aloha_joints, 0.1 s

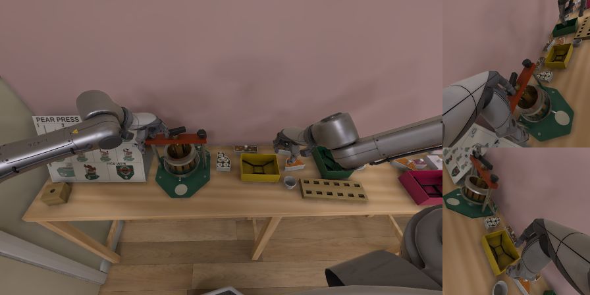R joints 71 92 -115 130 9 -30 90, 504 -352 1057, 0 0 -100, 96 27 0, 29, tips 13 20 134, 16 82 135, 7 47 80, -11 43 71. L joints 61 50 -68 112 58 -53 28, 641 78 1100, 0 0 -100, -64 77 0, 58, tips 10 0 134, 16 -101 135, 7 -47 80, -11 -43 72. Torso joints 903. Base. Head -15 48. Camera 132 -22 1599, 64 -17 -75, -26 -97 0
[1.071, 0.881, -1.185, 1.955, 1.014, -0.929, 0.490, 0.56, 0.010, 0.000, 0.134, 0.016, -0.101, 0.135, 0.007, -0.047, 0.080, -0.011, -0.043, 0.072, 1.237, 1.601, -2.002, 2.268, 0.153, -0.532, 1.564, 0.28, 0.013, 0.020, 0.134, 0.016, 0.082, 0.135, 0.007, 0.047, 0.080, -0.011, 0.043, 0.071, 0.903, 0.000, 0.000, 0.000, -0.263, 0.839]

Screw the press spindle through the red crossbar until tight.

[1.073, 0.879, -1.184, 1.935, 1.024, -0.923, 0.478, 0.56, 0.010, 0.000, 0.133, 0.014, -0.101, 0.135, 0.007, -0.047, 0.080, -0.011, -0.043, 0.072, 1.238, 1.599, -2.002, 2.267, 0.155, -0.532, 1.564, 0.28, 0.013, 0.019, 0.134, 0.016, 0.082, 0.135, 0.007, 0.047, 0.080, -0.011, 0.043, 0.071, 0.903, 0.000, 0.000, 0.000, -0.260, 0.838]
